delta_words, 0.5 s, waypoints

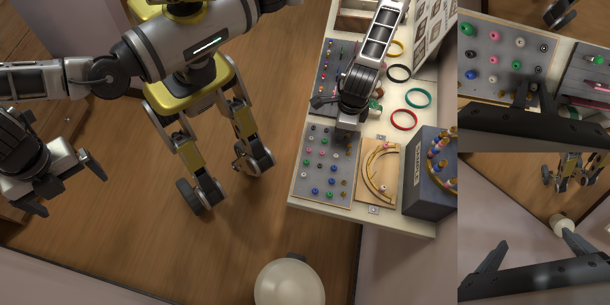R -340 541 222, 0 100 0, 82 0 57, 110. L 238 789 478, 0 100 0, 28 0 96, 23. Base. Camera 812, -8 88 47, 100 9 0

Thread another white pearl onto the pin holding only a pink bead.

L up 5 near 1 tipaway 0 close 12 B500500500
